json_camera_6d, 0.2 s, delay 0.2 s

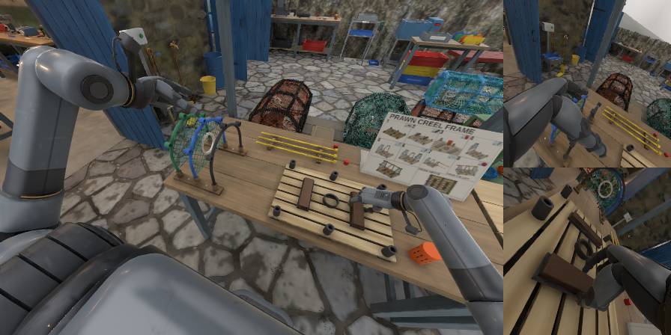R 438 158 685, 4 48 88, -82 -49 31, 26, tips 16 17 123, 26 75 125, 6 44 64, -14 43 57. L -168 -177 458, 71 19 68, 45 62 -64, 96, tips 17 13 122, 29 -106 123, 6 -107 125, -18 -107 121. Base. Camera 659, 0 -67 -74
{"right": {"position": [0.438, 0.158, 0.685], "rotation": [-0.575, 0.727, -0.374, -0.817, -0.489, 0.306], "gripper": 0.026, "thumb": [0.016, 0.017, 0.123], "index": [0.026, 0.075, 0.125], "middle": [0.006, 0.044, 0.064], "ring": [-0.014, 0.043, 0.057]}, "left": {"position": [-0.168, -0.177, 0.458], "rotation": [0.540, -0.762, -0.358, 0.448, 0.620, -0.644], "gripper": 0.096, "thumb": [0.017, 0.013, 0.122], "index": [0.029, -0.106, 0.123], "middle": [0.006, -0.107, 0.125], "ring": [-0.018, -0.107, 0.121]}, "base": [0.000, 0.000, 0.000]}

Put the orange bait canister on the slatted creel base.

{"right": {"position": [0.451, 0.151, 0.634], "rotation": [-0.581, 0.748, -0.321, -0.810, -0.495, 0.313], "gripper": 0.057, "thumb": [0.017, -0.004, 0.123], "index": [0.028, 0.096, 0.125], "middle": [0.006, 0.044, 0.073], "ring": [-0.013, 0.041, 0.066]}, "left": {"position": [-0.167, -0.177, 0.458], "rotation": [0.540, -0.761, -0.358, 0.448, 0.621, -0.644], "gripper": 0.096, "thumb": [0.017, 0.013, 0.122], "index": [0.029, -0.106, 0.124], "middle": [0.006, -0.107, 0.125], "ring": [-0.018, -0.107, 0.121]}, "base": [0.000, 0.000, 0.000]}
